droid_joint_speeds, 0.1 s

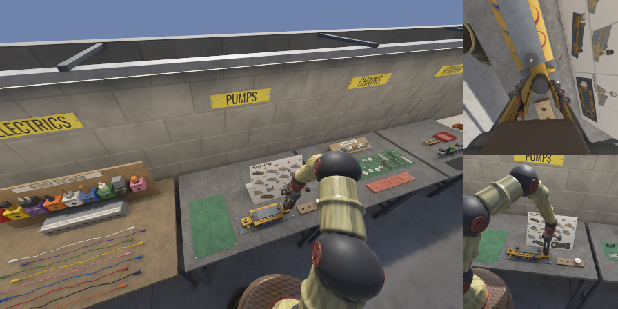R joints 14 32 37 81 0 30 -109, 605 -143 107, 0 0 -100, 100 9 0, 40. Torso joints 415. Base. Camera 64 194 1058, 72 5 -69, 7 -100 0

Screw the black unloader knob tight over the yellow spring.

[0.00, 0.00, 0.00, 0.00, 0.00, 0.01, 1.83, 0.76, 0.000, 0.000, 0.000, 0.00]
